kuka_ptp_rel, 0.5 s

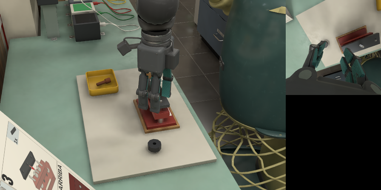R joints 124 -11 89 89 -56 -84 -56, 454 390 145, 0 0 -100, -44 -90 0, 56. Torso joints 423. Camera 491 1051 623, -1 -81 -58, -100 1 0

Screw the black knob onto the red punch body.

PTP_REL {A1 -5.20, A2 -4.74, A3 -0.48, A4 -3.32, A5 -5.30, A6 0.03, A7 -17.99}
